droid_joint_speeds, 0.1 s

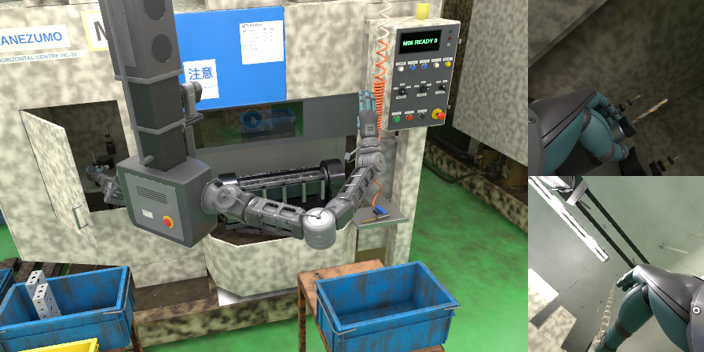R joints 131 95 -117 93 -117 -50 -136, 509 -521 1582, 81 49 33, -29 -16 94, 96, tips 15 -12 123, 21 106 124, 4 106 125, -13 107 122. L joints 11 47 38 36 90 22 28, 345 1004 1070, 75 67 -1, 67 -75 0, 41, tips 15 -18 124, 24 -74 125, 7 -75 126, -10 -40 66. Torso joints 473. Base. Camera -864 -997 2039, 74 50 -46, 53 -84 -5

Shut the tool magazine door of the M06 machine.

[0.00, 0.01, 0.01, -0.01, -0.04, 0.01, 0.04, 0.00, 0.000, 0.000, 0.000, 0.000, 0.000, 0.000, 0.000, 0.000, 0.000, 0.000, 0.000, 0.000, -0.55, -0.53, 0.81, 1.04, 0.62, -0.14, -1.13, 0.57, 0.000, 0.000, 0.000, 0.000, 0.000, 0.000, 0.000, 0.000, 0.000, 0.000, 0.000, 0.000, -0.001, 0.000, 0.000, 0.00]
